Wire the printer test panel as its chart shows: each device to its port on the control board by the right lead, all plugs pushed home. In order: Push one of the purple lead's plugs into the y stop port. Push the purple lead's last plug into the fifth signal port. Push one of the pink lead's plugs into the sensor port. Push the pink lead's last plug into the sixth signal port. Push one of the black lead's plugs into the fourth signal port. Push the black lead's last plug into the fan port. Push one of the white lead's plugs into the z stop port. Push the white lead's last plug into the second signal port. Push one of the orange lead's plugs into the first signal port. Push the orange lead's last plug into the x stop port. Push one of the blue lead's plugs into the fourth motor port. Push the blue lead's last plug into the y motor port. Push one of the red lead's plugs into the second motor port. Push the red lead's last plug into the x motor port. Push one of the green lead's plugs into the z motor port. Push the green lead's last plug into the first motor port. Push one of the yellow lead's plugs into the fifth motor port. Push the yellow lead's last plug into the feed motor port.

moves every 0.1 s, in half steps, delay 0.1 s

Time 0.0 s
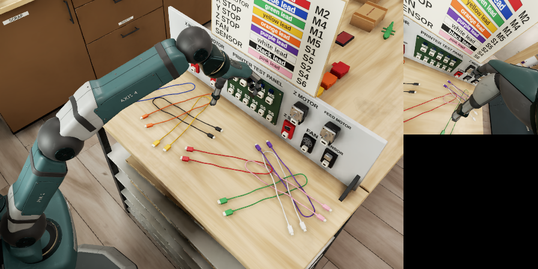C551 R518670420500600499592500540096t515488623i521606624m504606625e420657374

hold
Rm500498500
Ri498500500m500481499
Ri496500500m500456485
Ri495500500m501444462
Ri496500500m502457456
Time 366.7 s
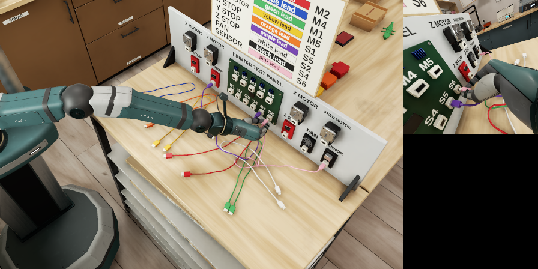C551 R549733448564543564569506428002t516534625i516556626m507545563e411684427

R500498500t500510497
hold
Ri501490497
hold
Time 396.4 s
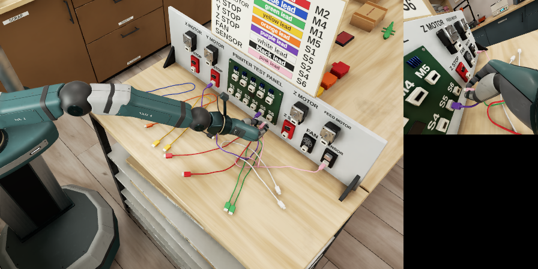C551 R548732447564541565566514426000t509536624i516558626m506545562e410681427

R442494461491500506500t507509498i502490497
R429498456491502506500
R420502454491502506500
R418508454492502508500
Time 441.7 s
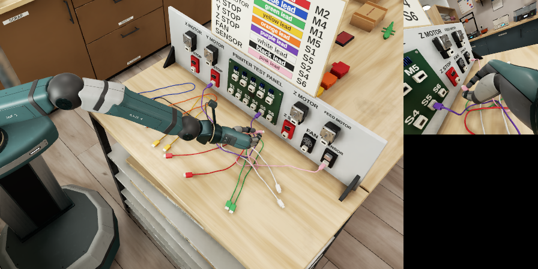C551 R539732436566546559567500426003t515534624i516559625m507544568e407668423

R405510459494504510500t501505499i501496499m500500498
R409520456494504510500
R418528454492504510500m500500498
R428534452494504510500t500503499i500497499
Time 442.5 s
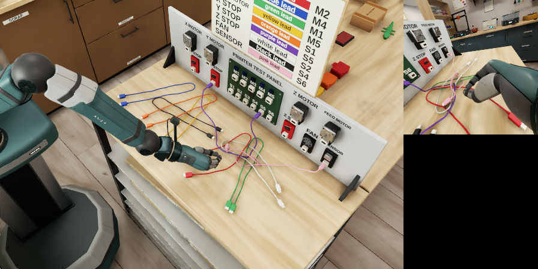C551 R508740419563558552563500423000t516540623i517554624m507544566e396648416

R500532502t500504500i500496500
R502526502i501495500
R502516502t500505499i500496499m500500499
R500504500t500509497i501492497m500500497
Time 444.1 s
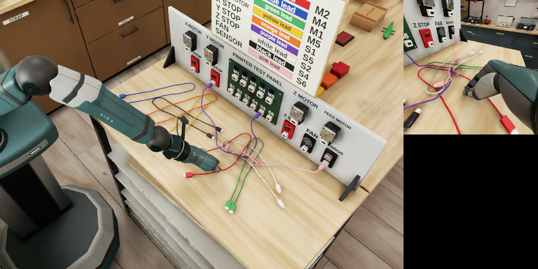C551 R508748419536583543577500436000t515539625i517551625m507543573e397650417

R504496501474472520500
R505496503473470516500i500501500
R505496503474468514500t500503499
R505498503474468514500
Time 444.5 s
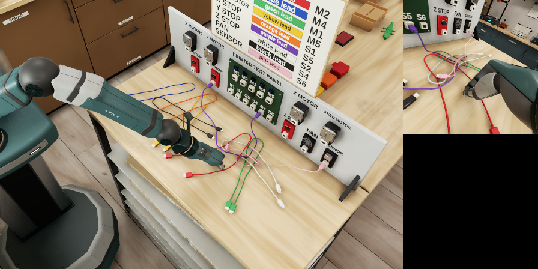C551 R509747419517594531588500453000t515539625i517551625m507543573e398652417

R503498503474466512500
R503498505473466510500
R503498505475466506500
R501498504475466506500
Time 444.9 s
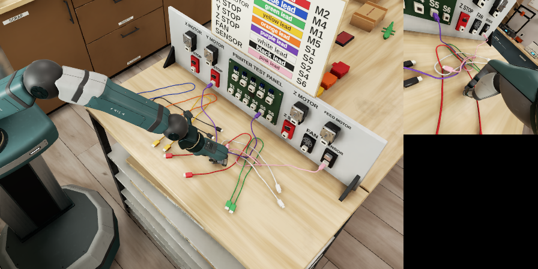C551 R509747419504598517596500473000t515539625i517550625m507543573e400654418

R501498504479470505500
R501498504484476501500
R501500504490486500500
hold
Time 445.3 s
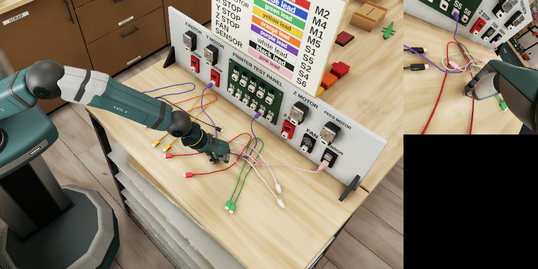C551 R509747420500600501600500496000t515539625i517550625m507543573e401655419

hold
R500500500500500500500i500502500
hold
hold
Rt500503499
Ri500502500
hold
hold
hold
hold
hold
hold
hold
hold
hold
hold
hold
hold
hold
hold
hold
hold
Ri500502500
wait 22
Rt500502499
hold
Rt500503499i500502500
Ri500501500
Rt500504499m500500499
hold
R498496500t500503499i500502500
R498486500503504495500t500499499i500506501
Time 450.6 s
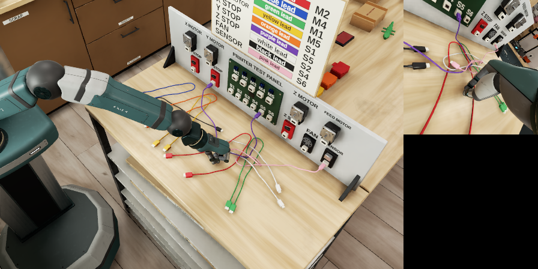C551 R509747420500600500600500497000t515539625i518550625m507543573e401656419

R501472504508510488500t500493499i498515502m500500501
R506464517512512479500t500489499i498517501m500500502
R514464534514510472500t500490500i498516501
R523476548514508468500
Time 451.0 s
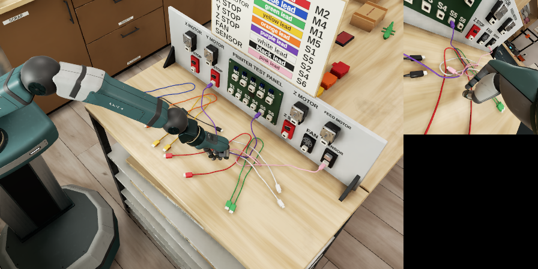C551 R510742422508600505599492492003t515534624i516559628m507543573e398651419

R528490551514504470500t500498501i499502499
R524506544509502477500
R516518527507500484500t500501500
R509526514
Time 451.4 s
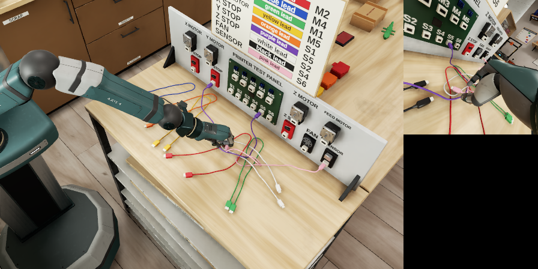C551 R515739431526596513596475487013t514527624i515567627m507543574e398651423

R505528505
R504528501t501501500
R502522500
R500512500i500499499
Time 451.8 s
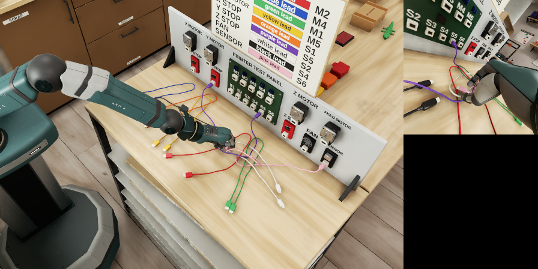C551 R517745433531594514595471486011t515529624i515566626m507543574e400655423

R500506500
hold
Rt500501500
Ri500499500
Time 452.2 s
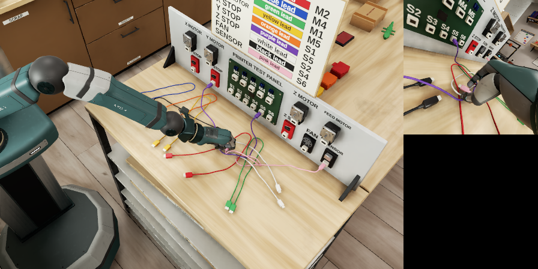C551 R517747433531594514595471486010t515529624i515564625m507543574e401656423

hold
hold
hold
hold
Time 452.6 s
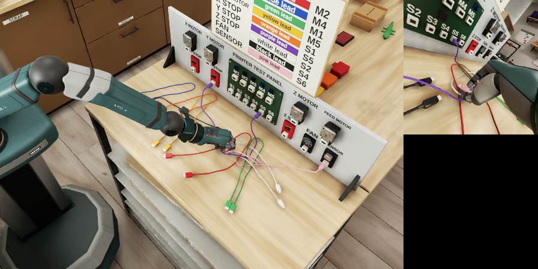C551 R517747433531594514595471486009t515530624i515564625m507543574e401656423

R500500500500500498500t500502500i500498500
Rt500504499i500496499m500500497
R498502502500500498500t499504500i500496500m499500500
R498502502500500498500i500496500
R500502502500500498500t500502501
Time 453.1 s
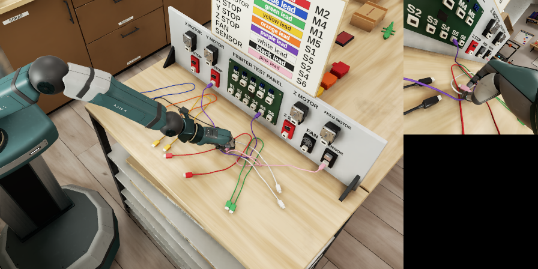C551 R517747433532594514594470486005t515532624i515561625m507543573e401656423

R500502500t500503500i500502500
Rt500505500
Rt500502500i500498500
Rt501505499i501493499m500500498
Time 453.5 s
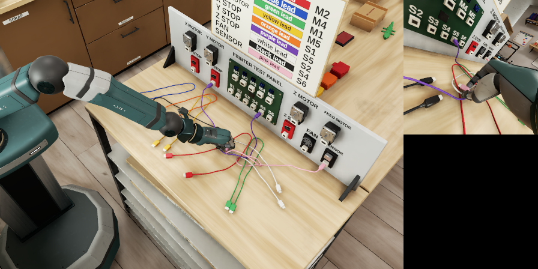C551 R517747434533593514594469486003t515535624i516561625m506544574e401656424

Rt501505498i501491498m501500497
Rt500506498i501491498
Rt500507498m500500497
Rm500500497
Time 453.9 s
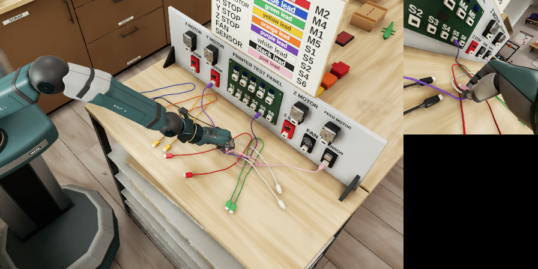C551 R517747434533593514594469486001t515536624i516559625m507544572e401656424

Rm500500497
Ri501493498m500500497
hold
Rm500500497
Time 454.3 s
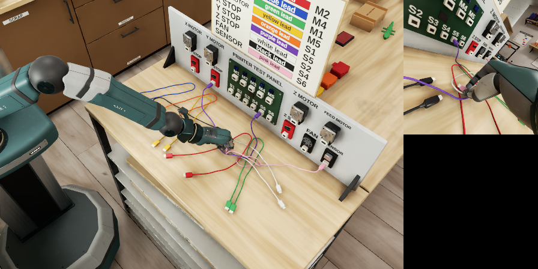C551 R517747434533593514594469486000t515539624i516556625m507544569e401656424

R502500500501500504500
R508494500503502514500
R518492498504504520500m500501499
R530494498505504521500i501496499
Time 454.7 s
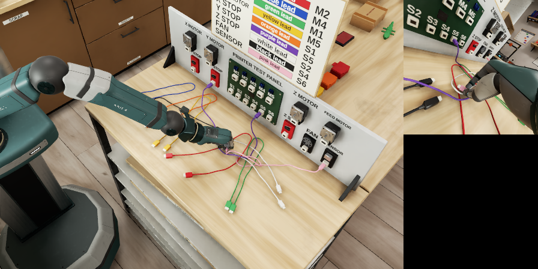C551 R517746434531594515595471486000t515539624i516555625m507544566e401656423

R533502499504504520500
R524510499503502516500
R512512499502502510500
R504514499
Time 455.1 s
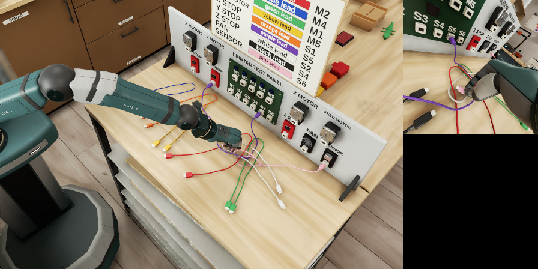C551 R522746434517597517597486482000t515542623i517552624m507545565e405664423

R500512500500500502500m500499501
Ri500498499
hold
R500508500t501506498i501491496m500500501
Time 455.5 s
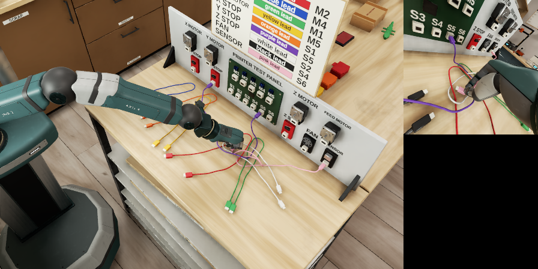C551 R523746434514598517598489482000t515543622i517554625m507544566e406665423

R500504500t501507498i502490496m500500501
R500498500500500502500t501505498i502492497m500500502
R500492500t500499500i500498499m500499503
R498486500501500504500t500489501i498509501m500500506
R496484501501500504500t500486501i498512501m500500506
